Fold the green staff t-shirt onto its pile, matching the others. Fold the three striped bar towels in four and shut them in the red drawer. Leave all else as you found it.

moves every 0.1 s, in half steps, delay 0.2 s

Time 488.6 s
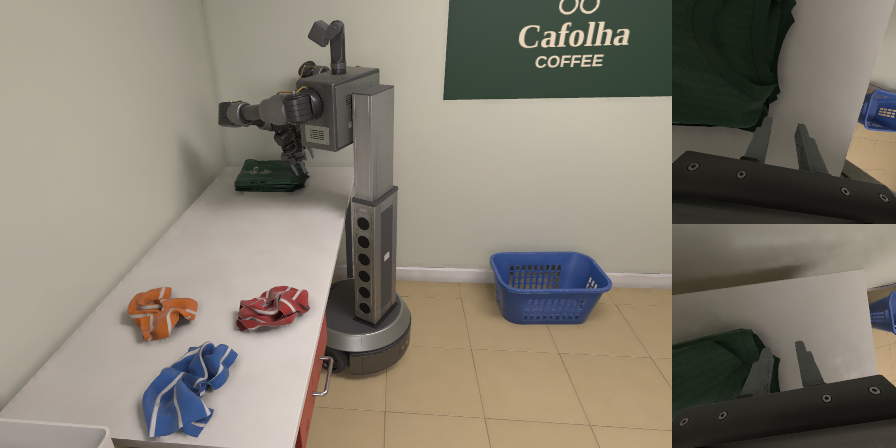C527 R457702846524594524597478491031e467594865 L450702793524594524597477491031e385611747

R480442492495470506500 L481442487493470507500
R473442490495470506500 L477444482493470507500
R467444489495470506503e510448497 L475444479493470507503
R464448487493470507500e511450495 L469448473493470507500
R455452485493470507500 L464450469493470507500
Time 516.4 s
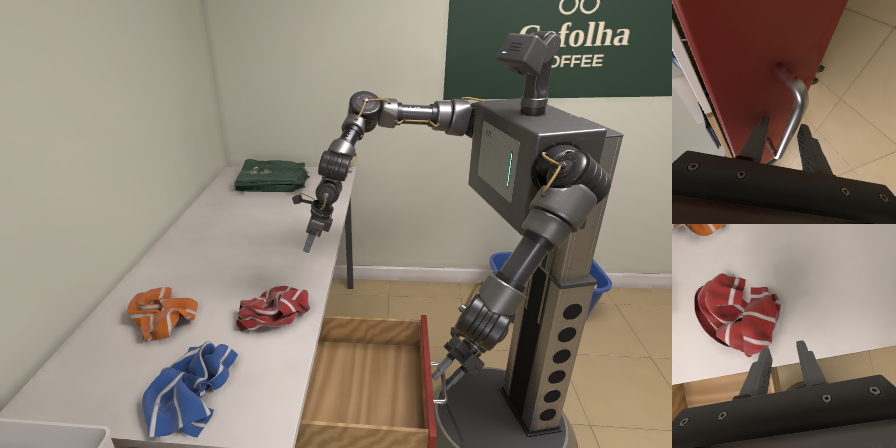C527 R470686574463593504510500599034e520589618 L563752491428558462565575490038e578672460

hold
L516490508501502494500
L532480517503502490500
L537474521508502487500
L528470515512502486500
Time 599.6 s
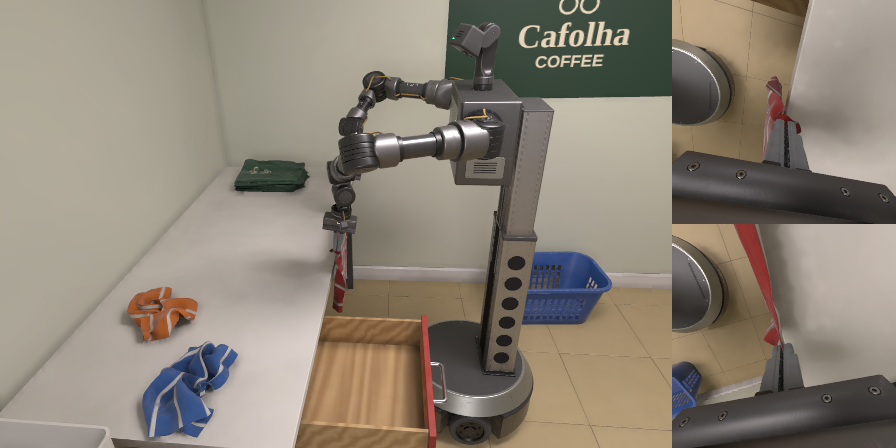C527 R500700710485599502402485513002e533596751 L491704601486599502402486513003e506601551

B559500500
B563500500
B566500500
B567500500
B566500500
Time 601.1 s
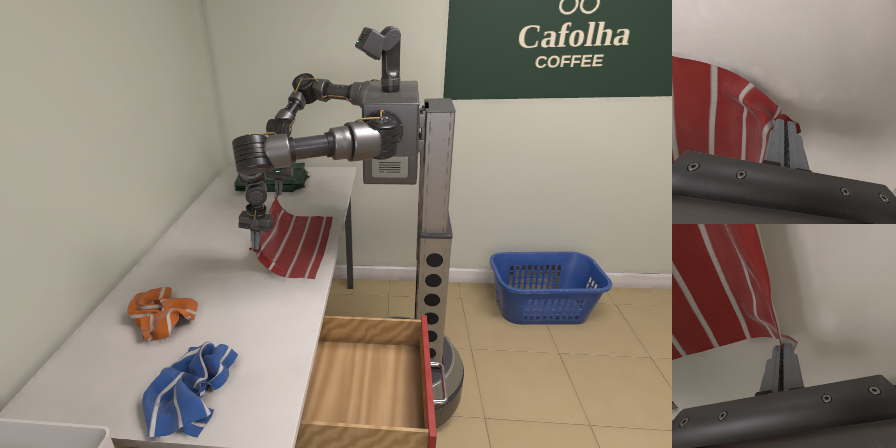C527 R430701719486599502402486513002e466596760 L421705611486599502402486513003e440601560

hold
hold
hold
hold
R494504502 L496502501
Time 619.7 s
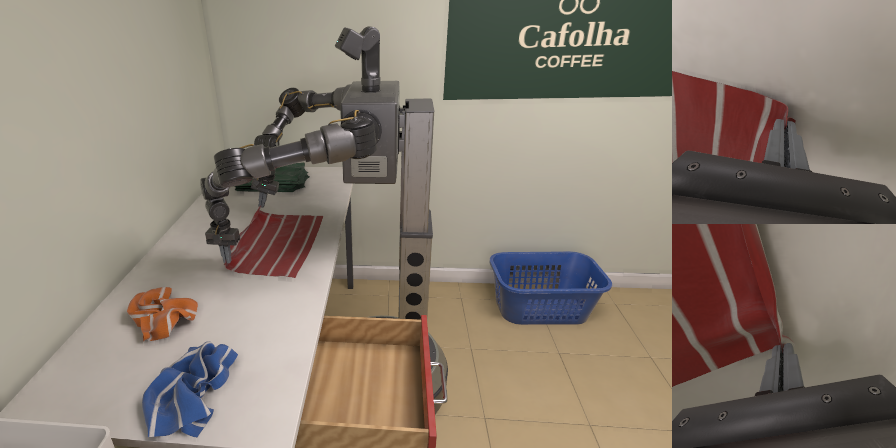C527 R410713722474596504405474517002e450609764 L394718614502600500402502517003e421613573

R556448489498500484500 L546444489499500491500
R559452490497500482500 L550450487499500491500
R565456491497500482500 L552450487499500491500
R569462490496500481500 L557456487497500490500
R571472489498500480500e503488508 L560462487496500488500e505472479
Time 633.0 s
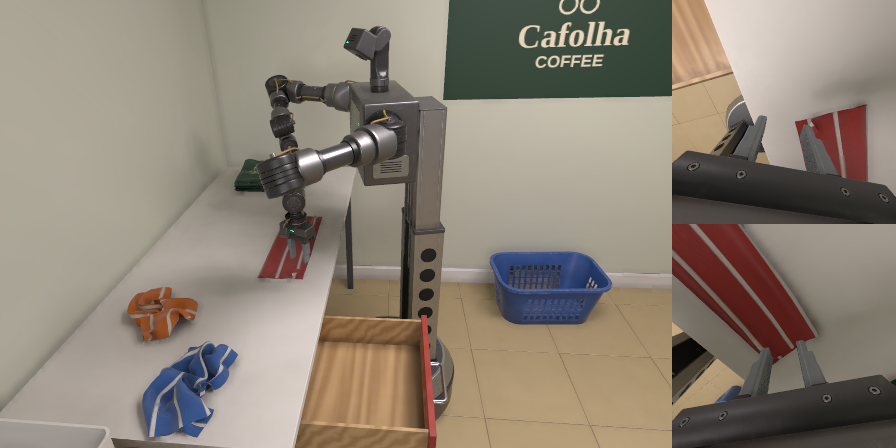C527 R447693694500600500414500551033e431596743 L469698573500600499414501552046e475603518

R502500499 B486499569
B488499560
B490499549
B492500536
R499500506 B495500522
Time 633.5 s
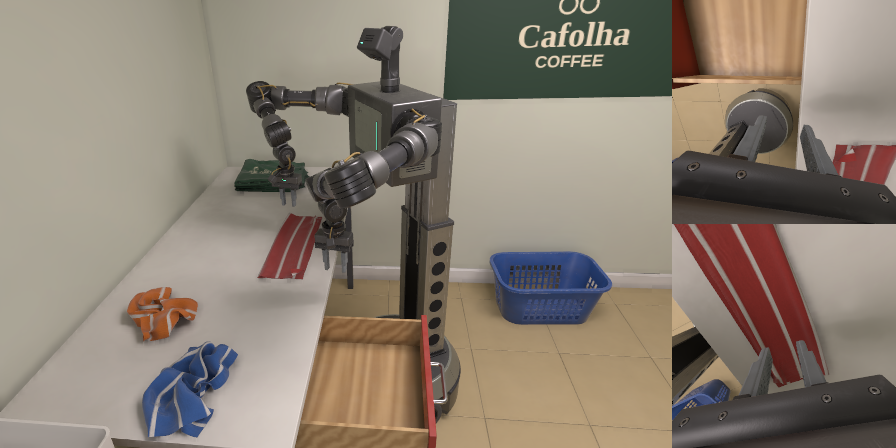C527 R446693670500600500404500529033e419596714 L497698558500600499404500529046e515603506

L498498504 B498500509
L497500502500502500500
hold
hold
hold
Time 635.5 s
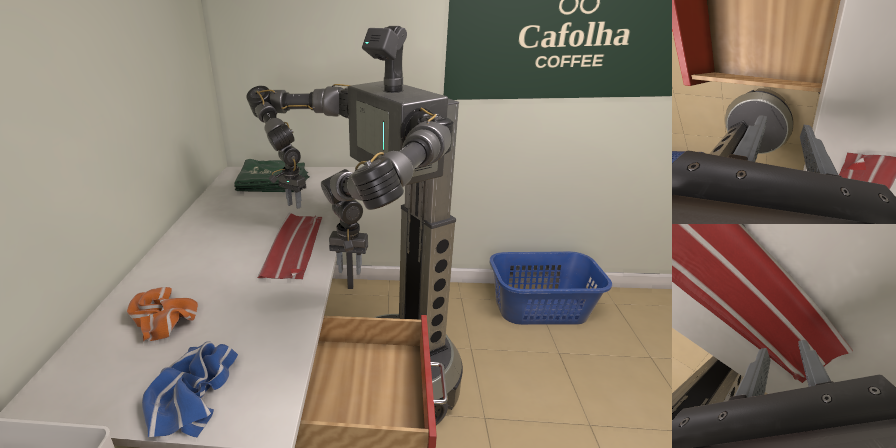C527 R451699682501600498428502569039e422602731 L504698556500600499403500524046e522603505

R508512536498530501500e516506540
R508512536497532500503e522510548
R508510536499532498500
R508510536499532498500
R508510536500530500500
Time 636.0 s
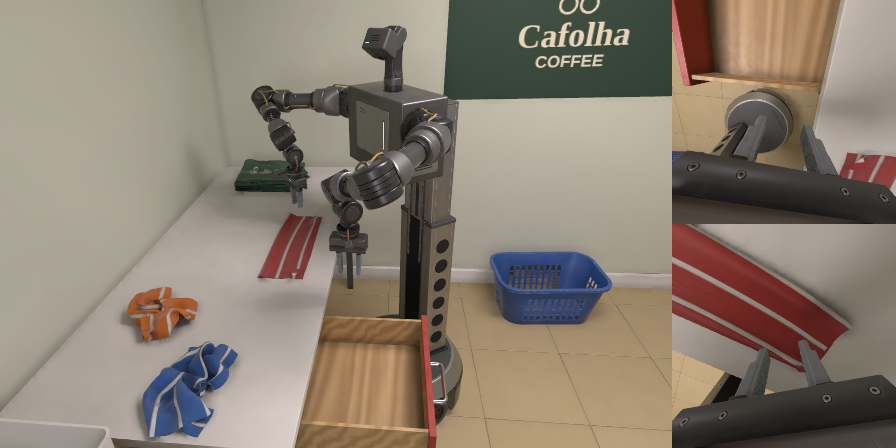C527 R453702692501600497452503587042e426604742 L504698556500600499403500524046e521603505

R508510536500532500500
R508510536499532498500
R508512536497532500500
R508512536498530501500
R508512536500530500503e536520553
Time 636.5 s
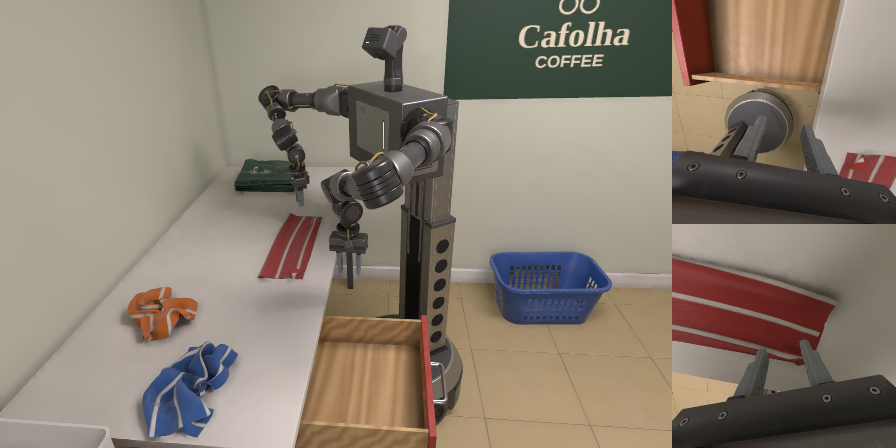C527 R455704700500600496475504597042e433606754 L504698556500600499403500524046e522603505

R507510534500530500500e538518549
R508510536499532498500e542510549
R506508533499530498500e535498542
R505508528499526498500
R505506521500518500500
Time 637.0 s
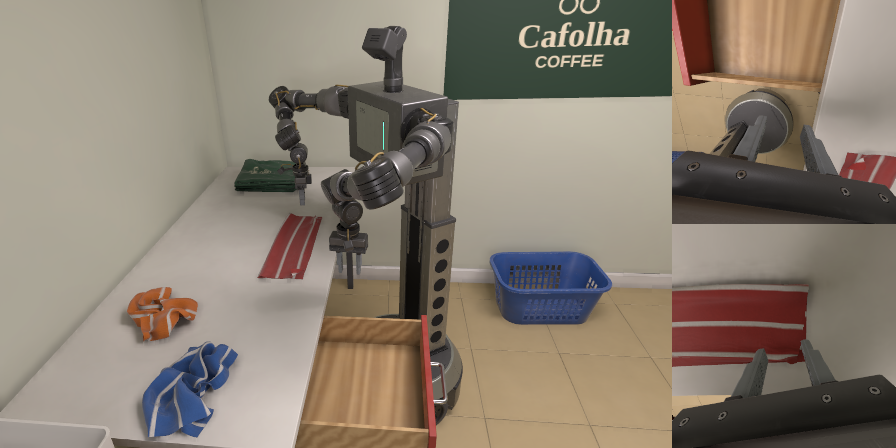C527 R457707709500600495502505600045e442609766 L504698556500600499403500524046e522603505

R503506515500512500500
R501502509500506500500
hold
hold
hold
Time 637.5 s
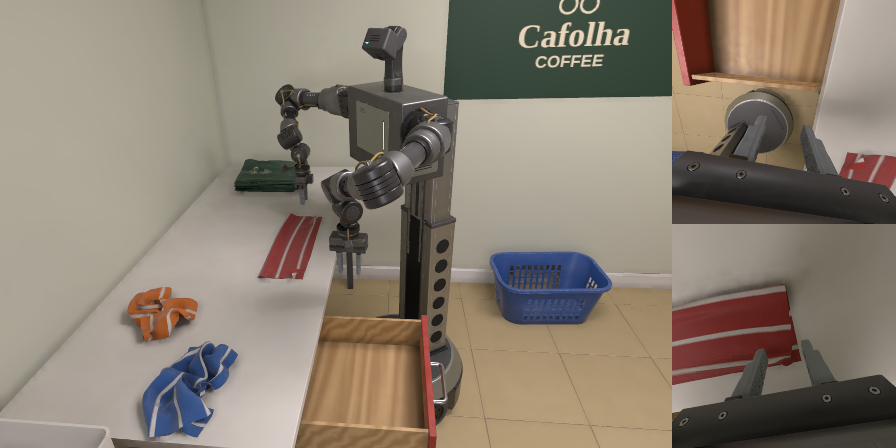C527 R458708713499600495514505599045e446609770 L504698556500600499403500524046e521603505

R502510499
R504522499
R504536499498500501500
R504544499
R503554498
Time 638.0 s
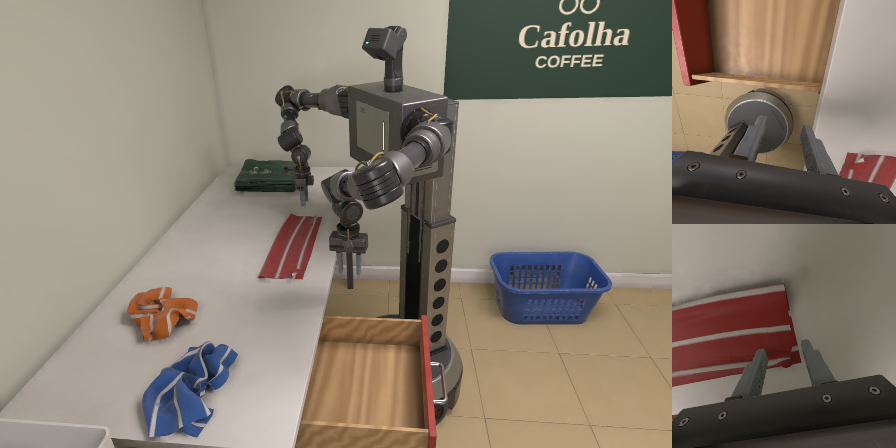C527 R458712713499600495514505599045e446611769 L504698556500600499403500524046e521603505

R503556498
R500552500
R500544500
R500534500
R502524499
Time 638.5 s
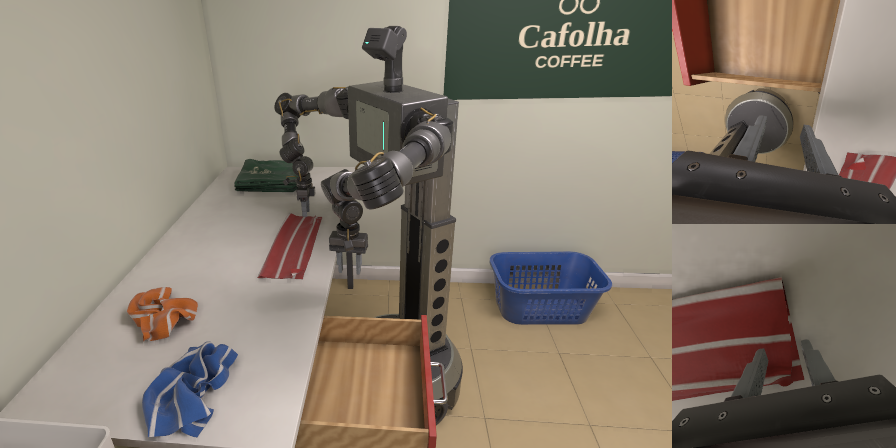C527 R459725713499600494514506599045e444618766 L504698556500600499403500524046e521603505

R500512500
R500504500
hold
hold
R500504497497502500496
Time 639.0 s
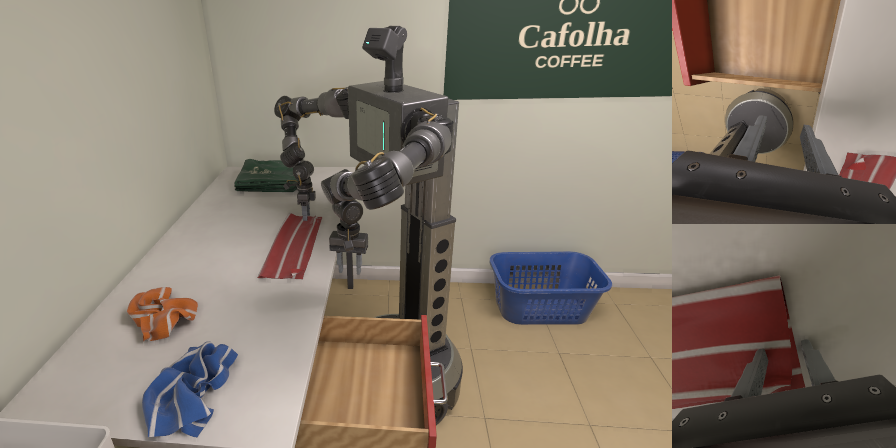C527 R459728713499600495514505599045e444620765 L504698556500600499403500524046e521603505

R499504496497502500492
R500504493
R497504490497500502494
R499504488
R497504490496500501495
R496504488
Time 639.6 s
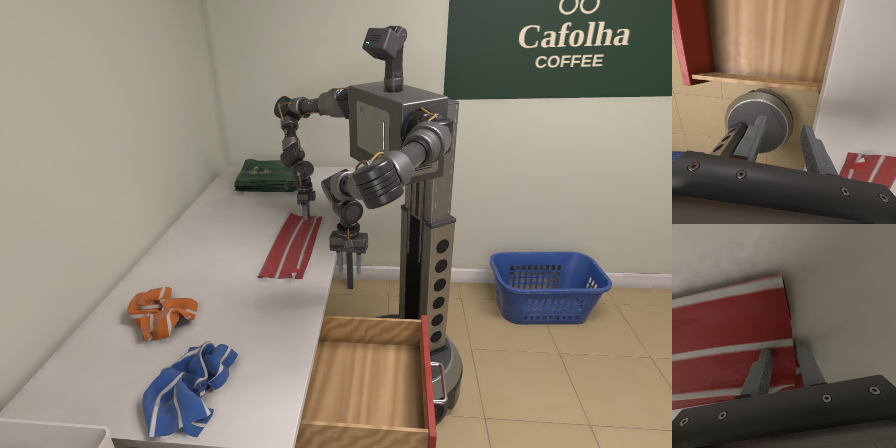C527 R459728712499600494514506599033e444620765 L504698556500600499403500524046e521603505

R497504490497500500494
R496504488496500501500
R499504491496500501495
R499504491
R500504493498500501495
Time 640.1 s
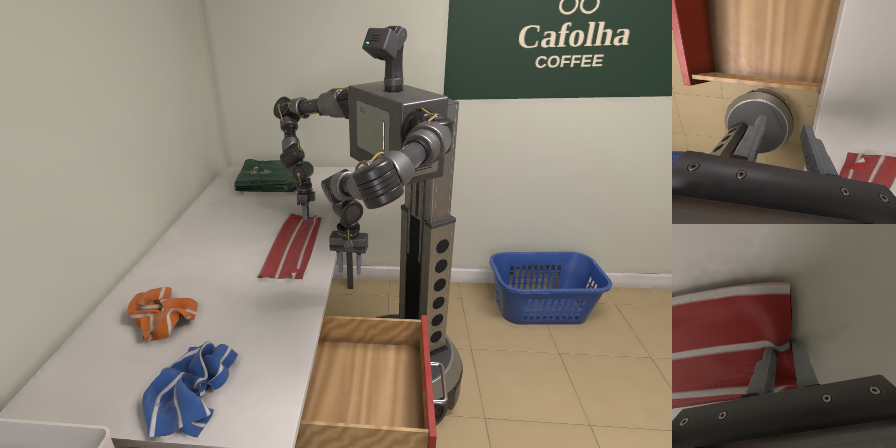C527 R458728710499600493514507599018e443620765 L504698556500600499403500524046e521603505

R499504491
R500504493497500500495
R500506493
R499506496498502501497
R499506496
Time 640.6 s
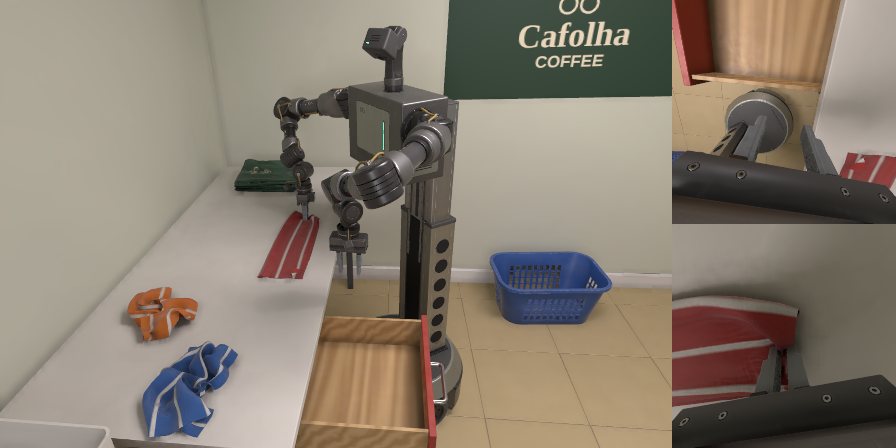C527 R458728709498600491514509599009e443621764 L504698556500600499403500524046e522603505

R499506496500500500500
R498506494
R498506494499500498500
hold
hold
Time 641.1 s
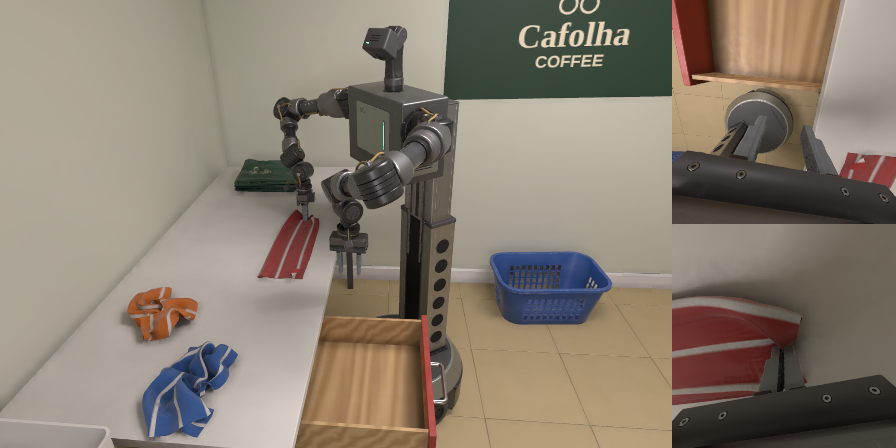C527 R458728707498599490514510598004e443621764 L504698556500600499403500524046e521603505

hold
R499498498
R499488496
R499476491500500497500
R499464488499500496500
R498458487498498494500
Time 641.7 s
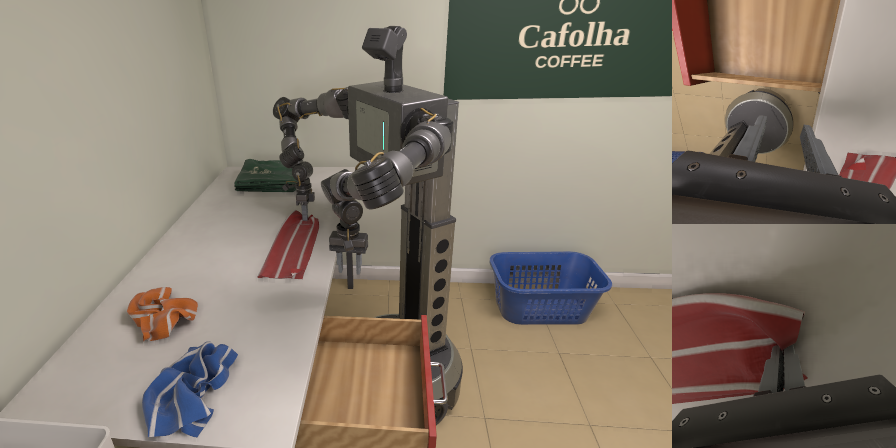C527 R458726706499599490514510598004e442620763 L503698556500600499403500524046e521603505

R498456484498498494500
R498460480497500495500
R497462475497500495500
R496466473497500495500
R497470475497498495500
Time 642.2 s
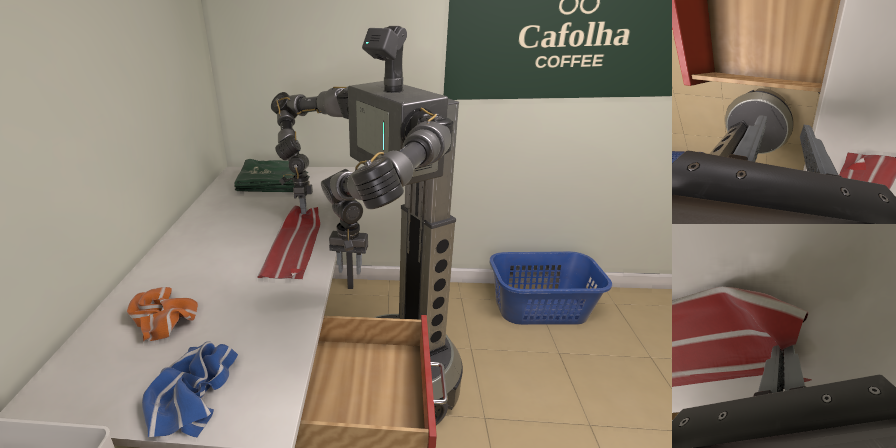C527 R457715702503599487514512598004e441615763 L504698556500600499403500524046e521603505

R498478480
R497484485498500497500
R500492493499500498500
hold
hold
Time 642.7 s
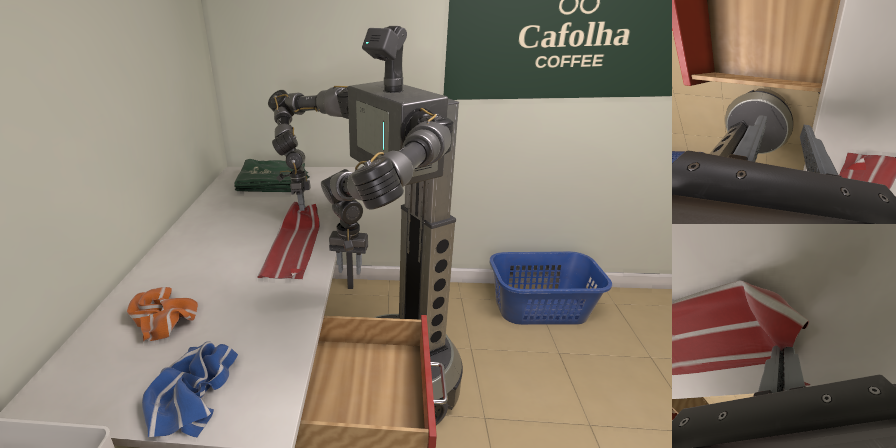C527 R457710697507599485514514598004e438613761 L504698556500600499403500524046e521603505

R500500500
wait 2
R499492491499500498500
R498484480e484490482
R496476466498500497500e476484470
R493472456498500497500
R493468449495498496500
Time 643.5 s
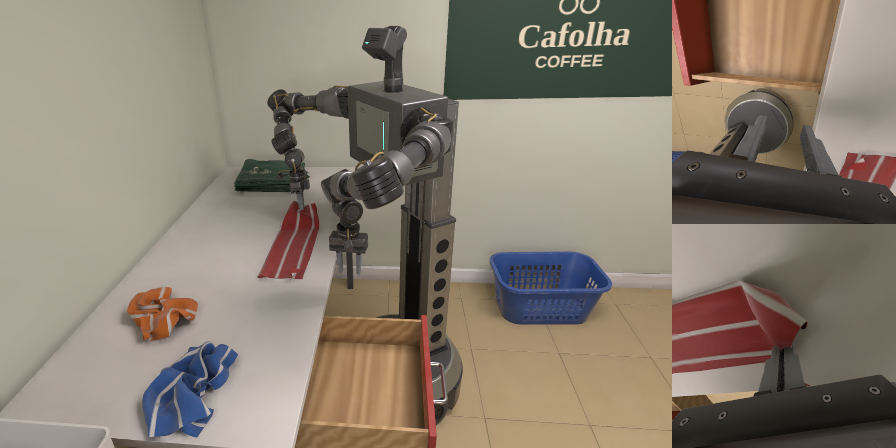C527 R456708695507599485514514598004e436611758 L504698556500600499403500524046e521603505

R492468444495498496500
R493470441497500495500
R491472440497500495500
R493474439495498496500
R492476437
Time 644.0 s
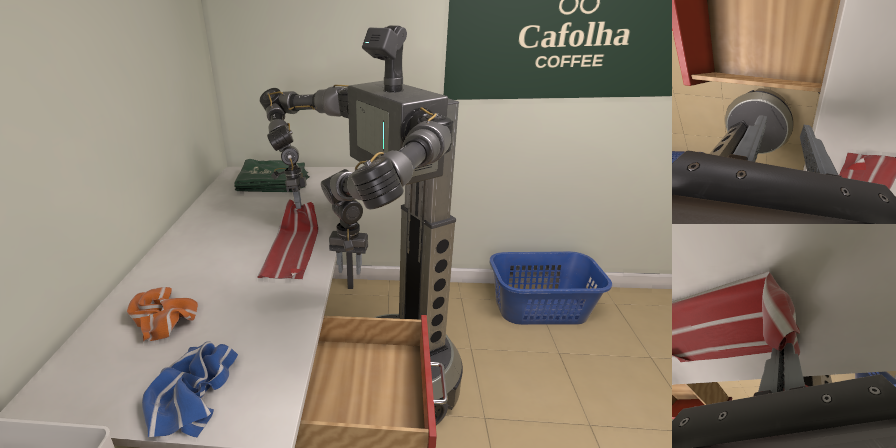C527 R454701682511598482514517598004e429608746 L504698556500600499403500524046e521603505

R492478437496500498500e474482443
R489478437495500496500
R491482435493500497500
R491486435494500499500
R492492437496500501500
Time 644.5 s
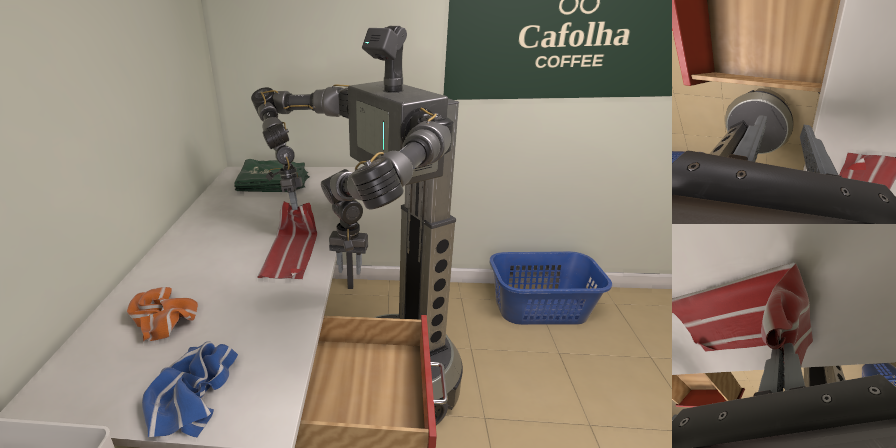C527 R452694664513596477514521597004e423604733 L504698556500600499403500524046e521603505

R491496435496500501500
R491502435495500503500
R490508434495502506500
R490512434496502508500
R491514433495502506500e494508433
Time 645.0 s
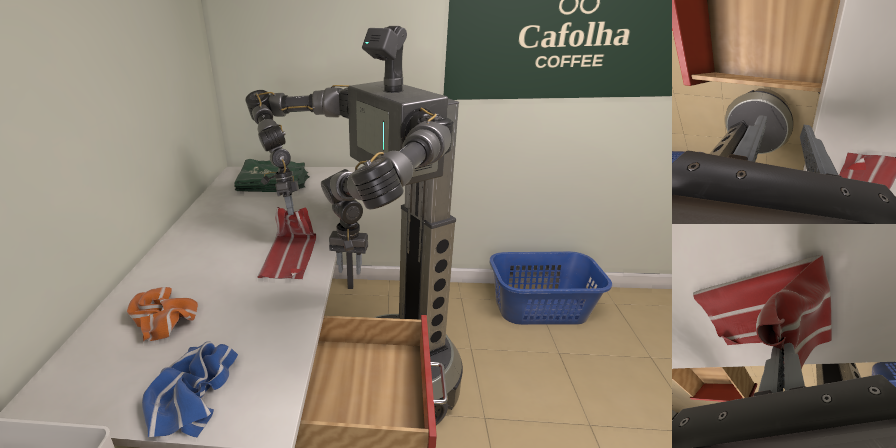C527 R450694650512596474513524596004e419605719 L504698556500600499403500524046e521603505

R492518434495502506500e494510440
R492520437496502508500e497514441
R493522439496502508500
R491524443496502508500
R493532446494504509500
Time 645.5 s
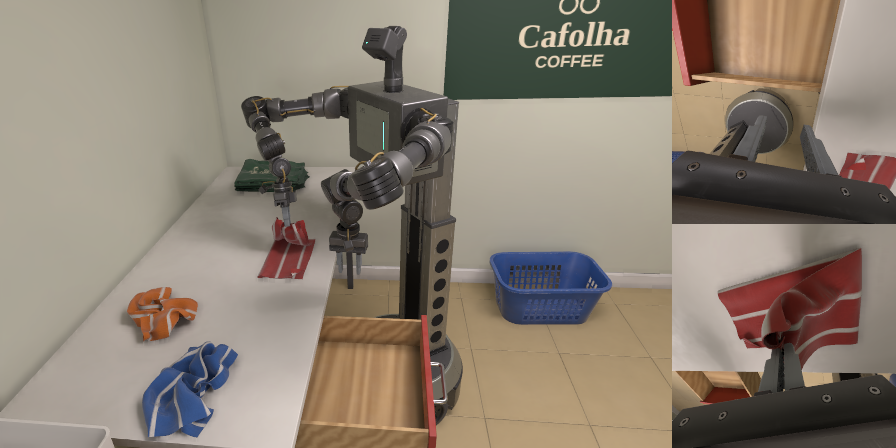C527 R447699631505595470513529595004e418609703 L504698556500600499403500524046e521603505

R493538449495504511500
R494544450495504511500
R492546451494502509500
R494548457495502506500
R495550462493500505500
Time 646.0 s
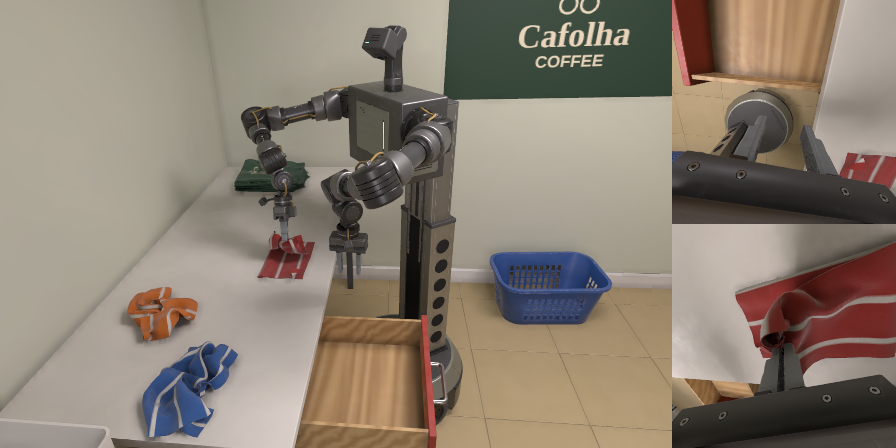C527 R446707619498594467514533593004e420618691 L504698556500600499403500524046e521603505

R495548469495500503500
R496544473
R497534482496500501500
R499526488
R498512494
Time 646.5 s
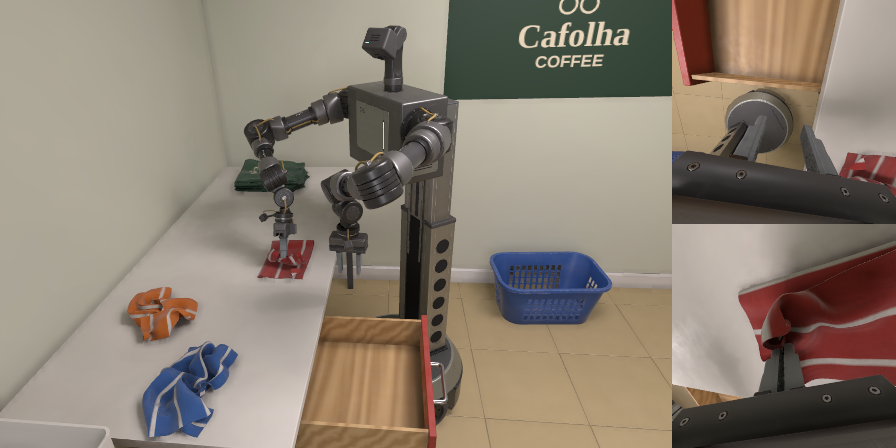C527 R444719611495593464513536592004e423627687 L504698556500600499403500524046e521603505

hold
hold
hold
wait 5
R500506500
R500510500501502502520e501500492
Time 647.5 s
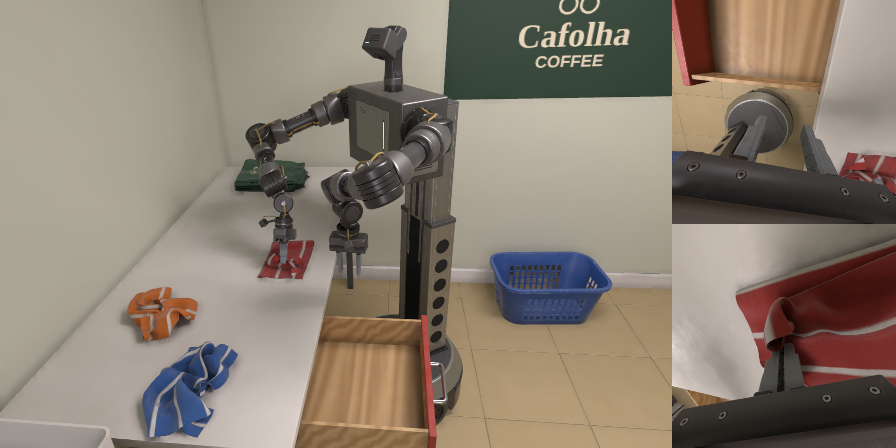C527 R444722610495593462513538592004e424629687 L504698556500600499403500524046e521603505

hold
R500502500
hold
hold
R499500498
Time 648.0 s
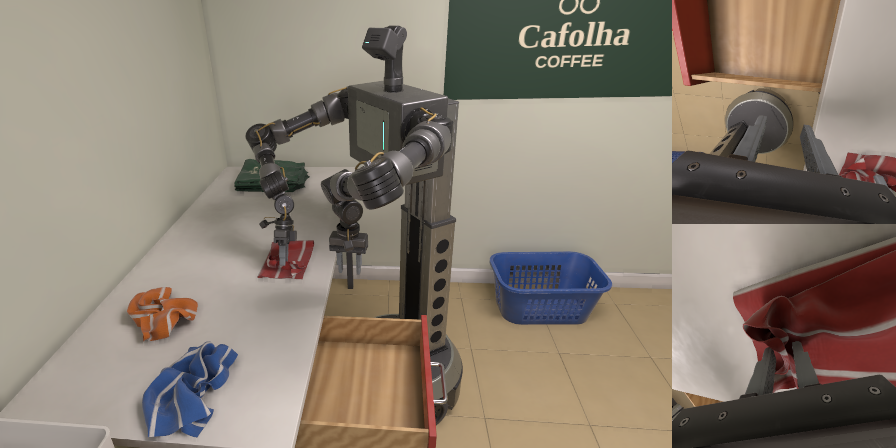C527 R444723610494593463513537592024e424629686 L504698556500600499403500524046e521603505

R499500496
R498500487
R498500477
R496500466
R495500462
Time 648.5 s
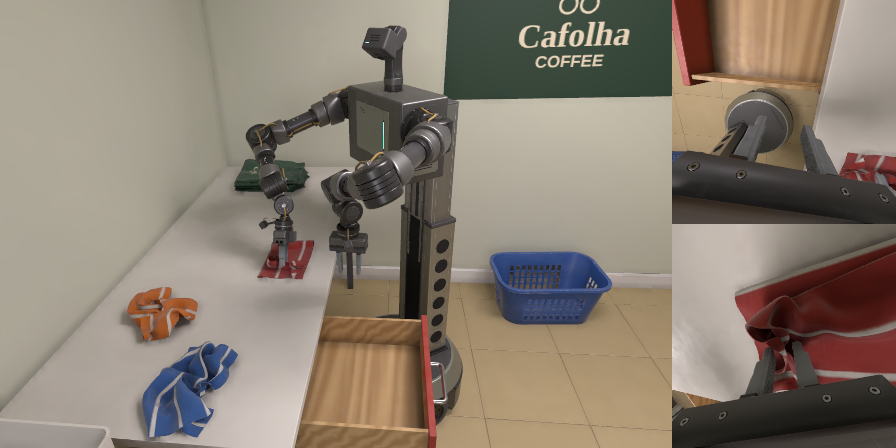C527 R444723606494593463513537592024e424629684 L504698556500600499403500524046e521603505

R494498460502500499500
R497498461504500499500
R494498460504500499500
R495498462504500499500
R493494463507500500500
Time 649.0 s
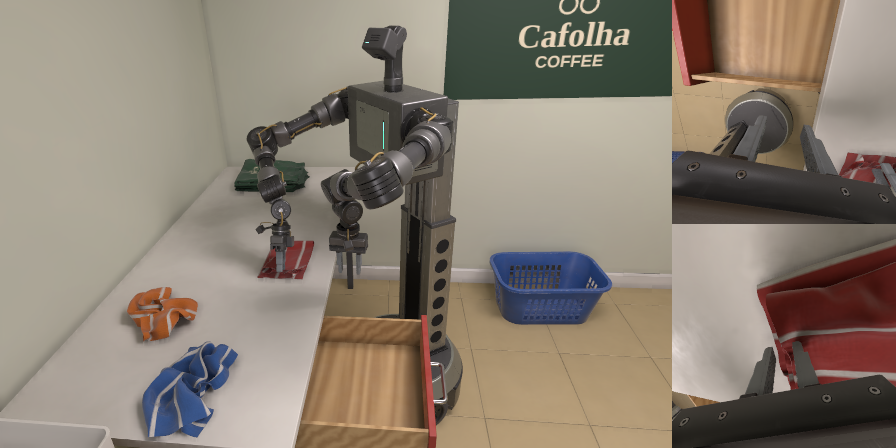C527 R442723598495594465513535593024e427629674 L504698556500600499403500524046e521603505

R496490466509500499500
R496482473509500499500
R497476482509500499503
R499474491510500500500
R504474499512500499508
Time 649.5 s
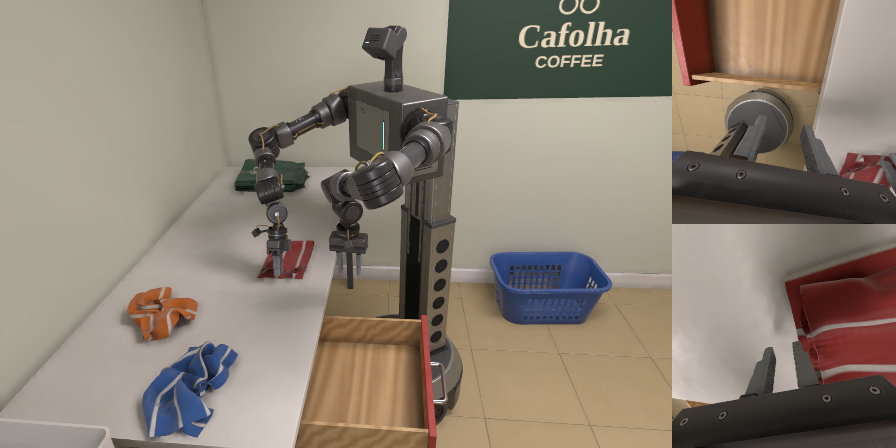C527 R441720590496596472514529595024e430626663 L504698556500600499403500524046e521603505

R505470504513500498500
R507466507516500498506
R508464511520500498500
R512462513522500497506
R513464518522500497500
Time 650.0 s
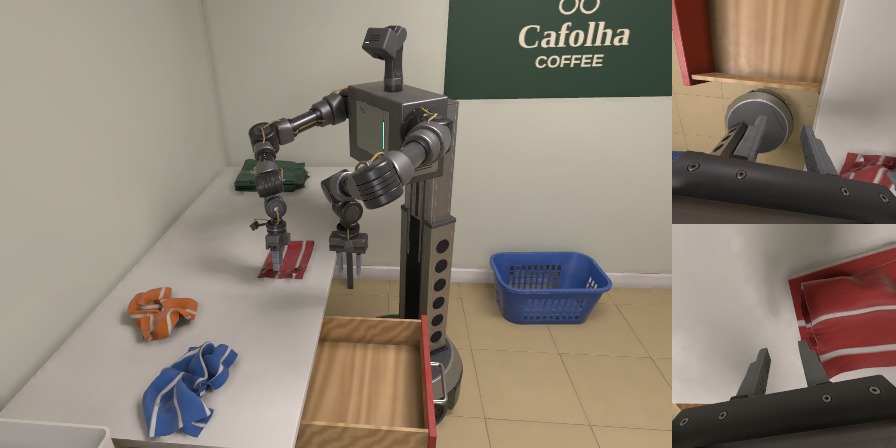C527 R442712591497599484514517598038e432619656 L504698556500600499403500524046e521603505

R513466522520500498504e513464466
R511472526519500496500e510464473
R513478525518500497500e511466477
R508486521513500498500e507478485
R508490514509500499500e505484487
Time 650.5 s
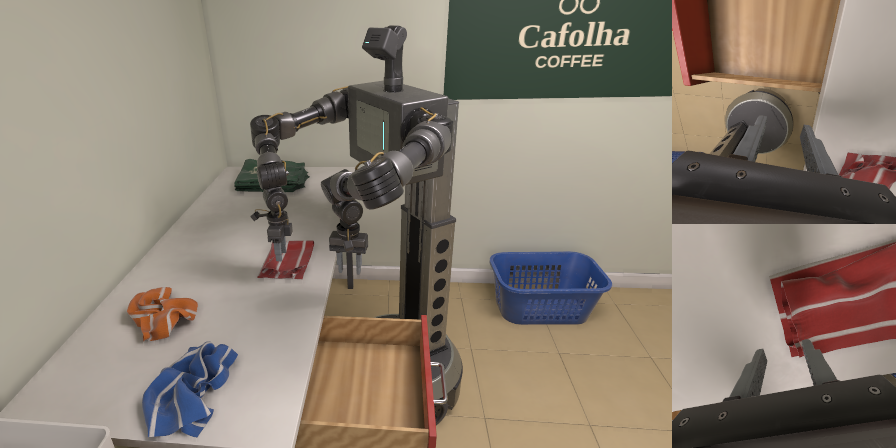C527 R446705596500600501514499599048e435610650 L504698556500600499403500524046e521603505

Re503488493
R502498503503500500503
hold
hold
hold
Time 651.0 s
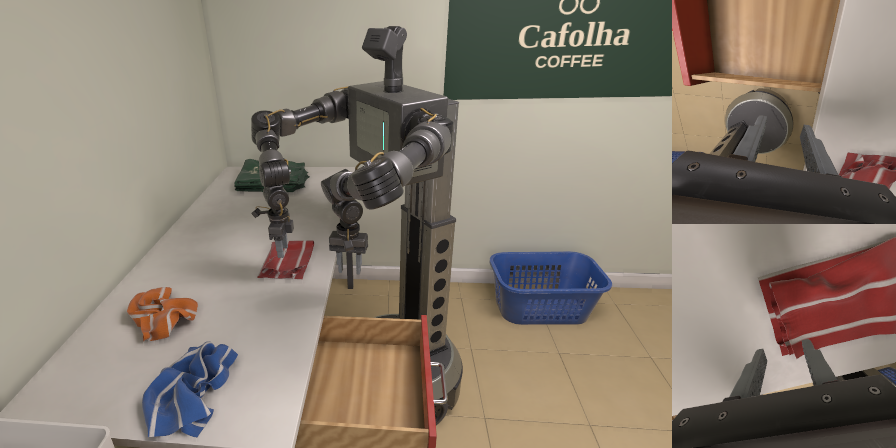C527 R447703598500600505514495599050e436608648 L504698556500600499403500524046e521603505

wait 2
R495512503502500499500
R492526506503500498503
R489542508504500499500
R489554508506500498500
R491564509506500498500
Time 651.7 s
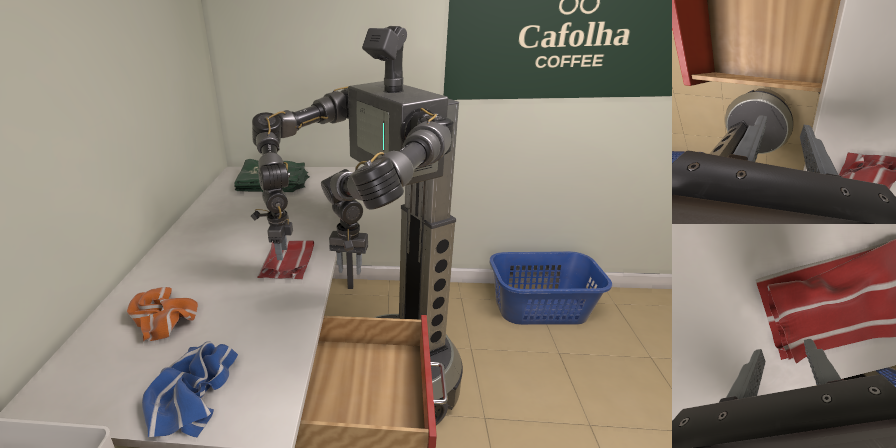C527 R445708599501600507514493599054e437611647 L504698556500600499403500524046e521603505

R495568506504500499500
R496564505503500500500
R498558501
R500544500
R502530499
